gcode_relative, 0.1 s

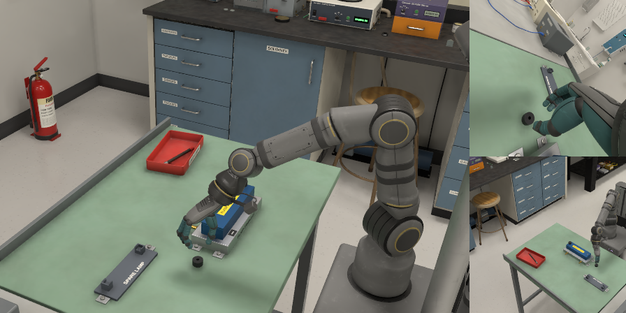R 454 168 70, -1 -1 -100, 77 63 -1, 31, tips 13 18 105, 17 61 105, 4 61 105. Base. Camera 43 1015 842, 32 -80 -50, -92 -40 5

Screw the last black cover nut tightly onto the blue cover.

G91 G1 X0.2 Y-0.4 Z-3.4 A-0.1 B0.0 C1.7 S31.1
